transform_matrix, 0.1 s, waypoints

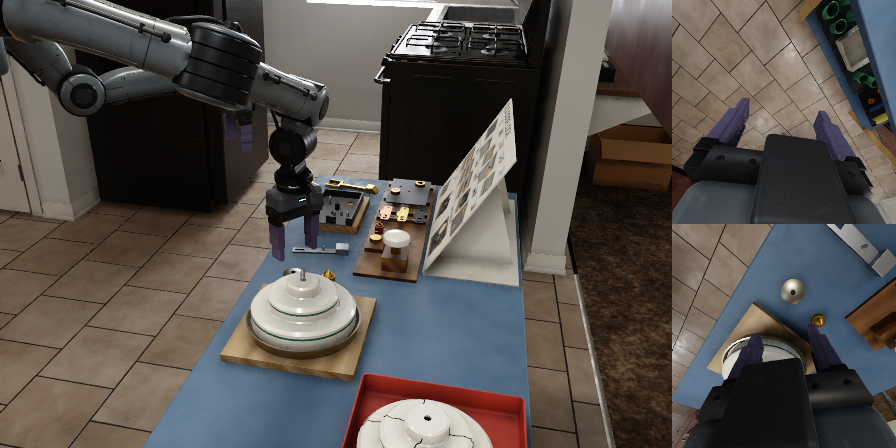R 499 -244 95, -1 0 -100, 99 17 -1, 65. L 589 271 129, 0 0 -100, 0 -100 0, 94. Base. Camera 45 -1206 684, 44 78 -45, 87 -49 1
right matrix: -0.168 0.986 -0.007 0.499 0.986 0.168 -0.002 -0.244 -0.001 -0.007 -1.000 0.095; gripper: 0.065
left matrix: 1.000 0.000 0.000 0.589 0.000 -1.000 0.001 0.271 0.000 -0.001 -1.000 0.129; gripper: 0.094
base: 0.000 0.000 0.000

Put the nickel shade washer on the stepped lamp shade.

right matrix: -0.426 0.905 -0.003 0.514 0.905 0.426 -0.001 -0.202 0.000 -0.003 -1.000 0.053
left matrix: 1.000 0.000 0.000 0.588 0.000 -1.000 0.000 0.271 0.000 0.000 -1.000 0.129
